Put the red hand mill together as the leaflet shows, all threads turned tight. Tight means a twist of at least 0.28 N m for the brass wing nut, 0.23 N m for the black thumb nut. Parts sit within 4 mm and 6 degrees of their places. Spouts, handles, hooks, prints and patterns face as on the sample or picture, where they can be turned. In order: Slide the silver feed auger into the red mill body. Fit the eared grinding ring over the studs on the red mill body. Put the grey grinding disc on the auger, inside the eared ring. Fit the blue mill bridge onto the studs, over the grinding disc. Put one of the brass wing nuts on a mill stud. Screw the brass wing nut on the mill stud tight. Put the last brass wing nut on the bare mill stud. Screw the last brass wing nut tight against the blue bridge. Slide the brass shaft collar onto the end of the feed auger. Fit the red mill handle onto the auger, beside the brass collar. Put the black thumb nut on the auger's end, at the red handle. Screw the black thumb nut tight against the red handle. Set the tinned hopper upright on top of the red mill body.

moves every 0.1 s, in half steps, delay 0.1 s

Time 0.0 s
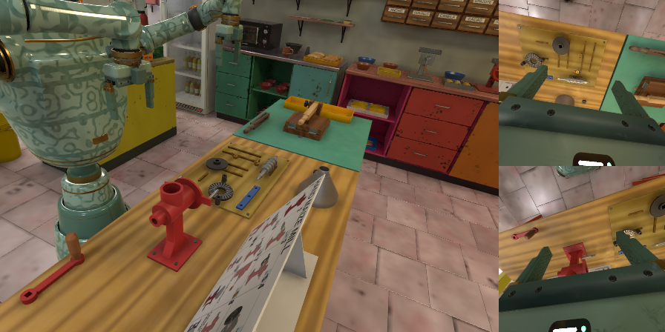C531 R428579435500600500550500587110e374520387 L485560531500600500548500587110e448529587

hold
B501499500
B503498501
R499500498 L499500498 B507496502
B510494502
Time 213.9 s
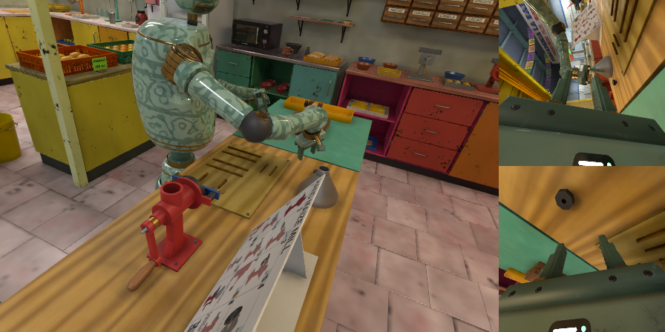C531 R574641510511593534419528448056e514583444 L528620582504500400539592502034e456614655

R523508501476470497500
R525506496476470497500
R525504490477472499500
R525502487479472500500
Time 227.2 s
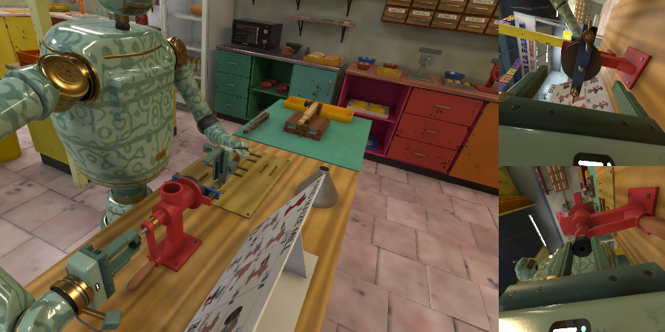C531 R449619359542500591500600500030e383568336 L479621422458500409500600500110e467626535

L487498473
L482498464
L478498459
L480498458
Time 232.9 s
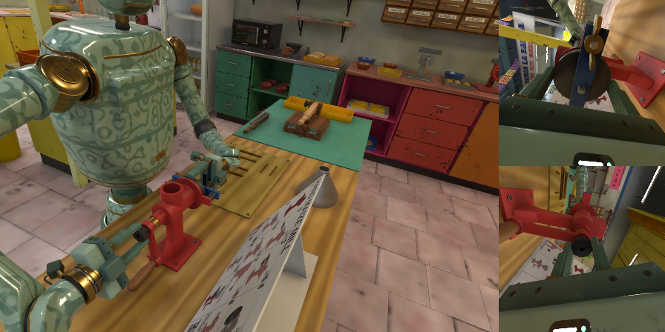C531 R451619365542501591479403511030e382567336 L471621406458500409501600500090e466627523

R503498501546500594500
R503498501546500594500
R503498501546502594500
R503500501542502587500
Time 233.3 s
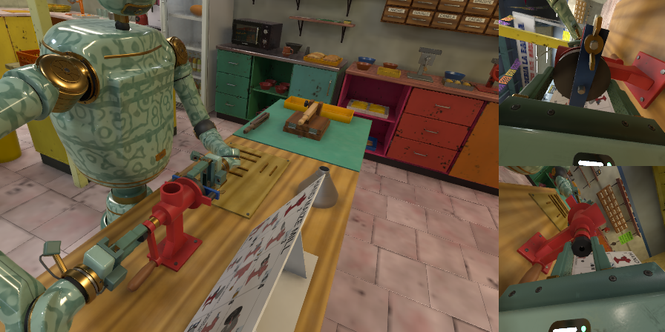C531 R451619365542501591549415478030e382567336 L471621406458500409501600500090e466627523

R503500501527502554500
hold
hold
hold
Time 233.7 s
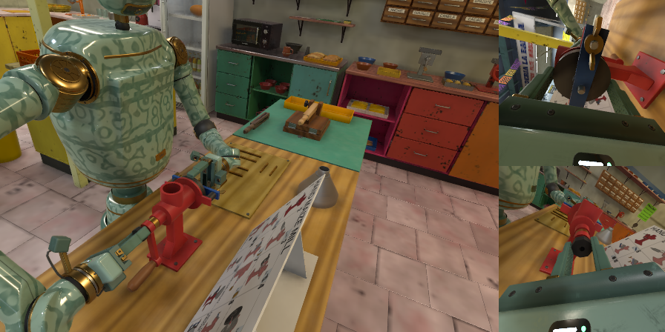C531 R451619365542501591567432470030e382567336 L471621406458500409501600500090e466627523

R500500500500500500500
hold
hold
hold
R500500500500500500513
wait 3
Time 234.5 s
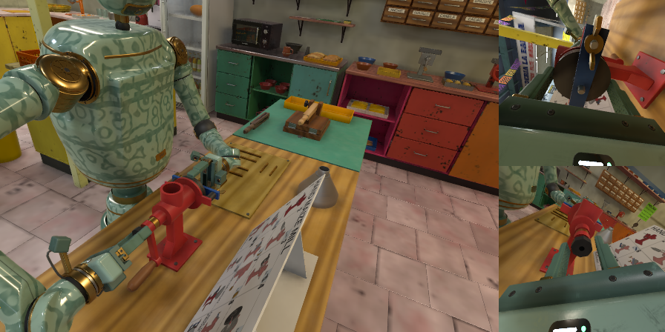C531 R451619365542501591567433470043e382567336 L471621406458500409500600500090e466627523

R501498502495500484500
R501500502478500447500
R500500500463502417500
R500500500457502407500
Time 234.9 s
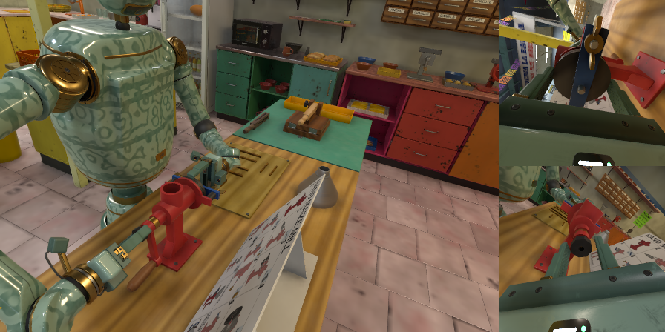C531 R451619365542500591547414478043e383568336 L471621406458500409500600500090e466627523

R500498500457500407500
R500498500457500407500
R500500500457500407500
R498500501457500407500
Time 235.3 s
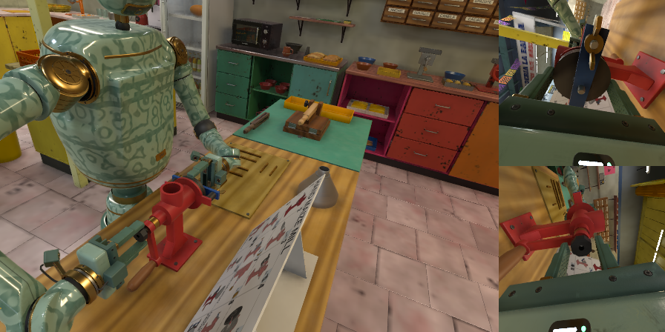C531 R451619365542500591478403510043e382568336 L471621406458500409500600500090e466627523

R498500501457500407500
R500500500457500407500
R500498500457500407500
R498498501457502407500
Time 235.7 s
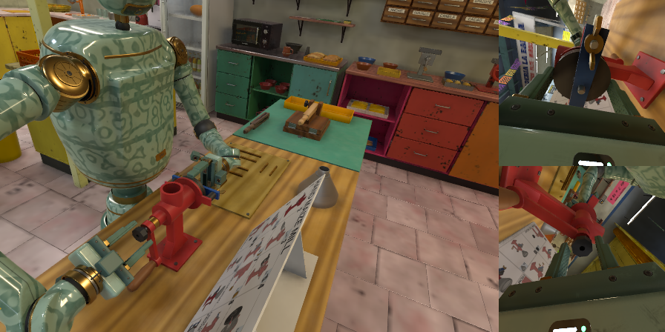C531 R451619365542500591423448536043e382568336 L471621406458500409500600500090e466627523

R501498502456502405500
R500500500457500407500
R500500500457500407500
R500500500457500407500
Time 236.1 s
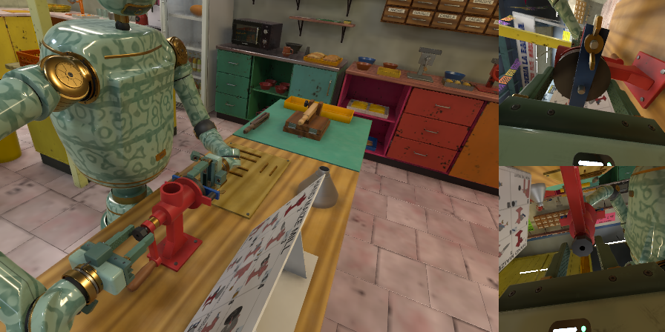C531 R451619365542500591412523541043e382569336 L471621406458500409500600500090e466627523

R498498501457500407500
R498498501457502407500
R500500500457502407500
R500500500456500405500e506496498
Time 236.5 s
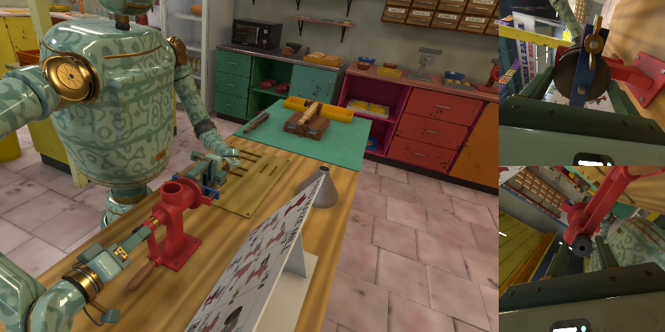C531 R451619365542500591452585522043e381569336 L471621406458500409500600500090e466627523

R500500500463500419500
R500498500480500458500
R498500501495500489500
hold
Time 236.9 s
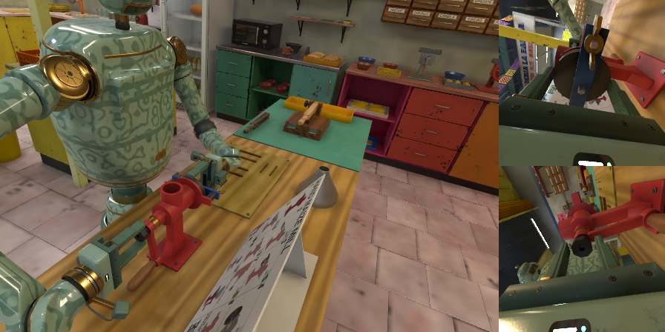C531 R451619365542500591496600502043e382568336 L471621406458500409500600500090e466626523

R501500502500500500500
R501500502500500500460
R500498500500500500460
R500498500500500500468
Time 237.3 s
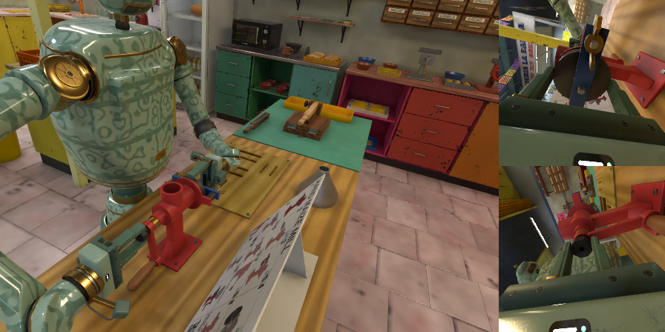C531 R451619365542500591496600502031e382568336 L471621406458500409500600500090e466626523

hold
R500498500502500503500
R500498500514500534500
R500498500533500569500
R498498501542500587500
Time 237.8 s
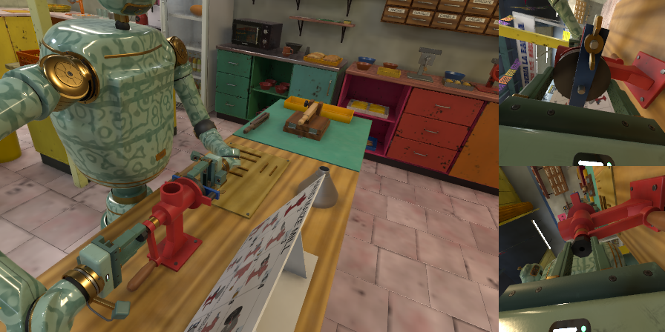C531 R451619365542500591478597510030e382568336 L471621406458500409500600500090e466626523

R498498501542500592500
R500498500543500593500
R500498500543498593500
R500498500543498593500
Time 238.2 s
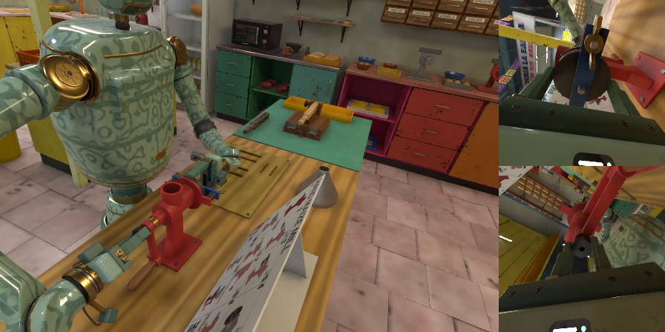C531 R451619365543500591423553536030e382568336 L471621406458500409500600500090e466626523

R498498501543500593500
R500498500545500592500
R500498500545500592500
R500498500545500592500
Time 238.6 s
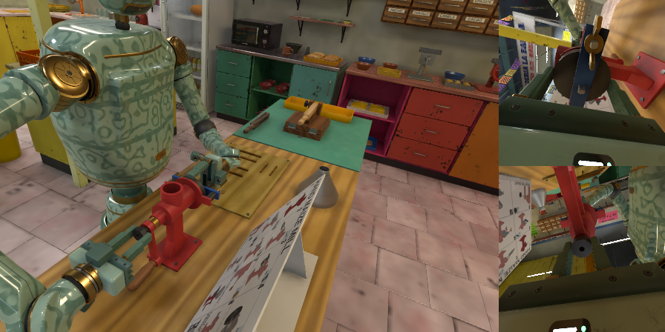C531 R451619365543501590412477542030e382568336 L471621406458500409500600500090e466626523

R500498500545500592500
R500498500545500592500
R500498500545500592500
R502498499545500592500
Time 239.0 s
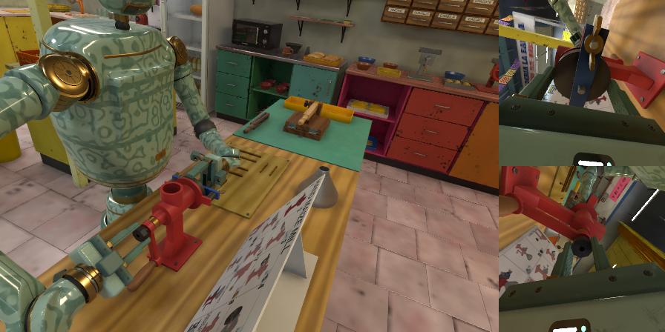C531 R451619365543501590453415523030e382567336 L471621406458500409501600500090e466626523

R502498499545500592500
R502498499545500592500
R502498499545500592500
R502498499545500592500
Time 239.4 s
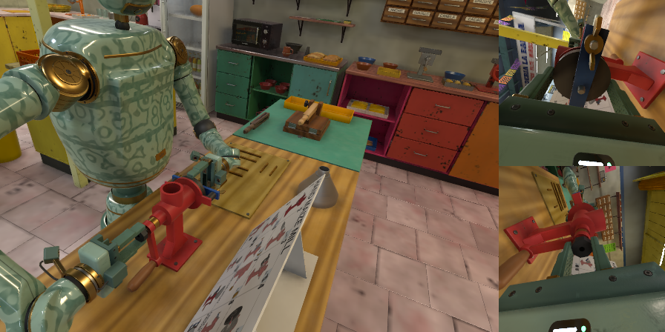C531 R451619365542501591521403492030e382567336 L471621406458500409501600500090e466626523

R502500499544502591500
R502500499532502560500
R502500499512500523500
hold
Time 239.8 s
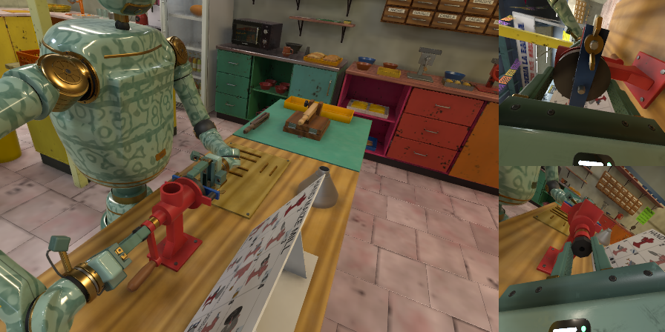C531 R451619365542501591567432470030e382568336 L471621406458500409501600500090e466626523

R502500499502502499500
hold
hold
R500500500500500500500
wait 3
R500500500500500500513
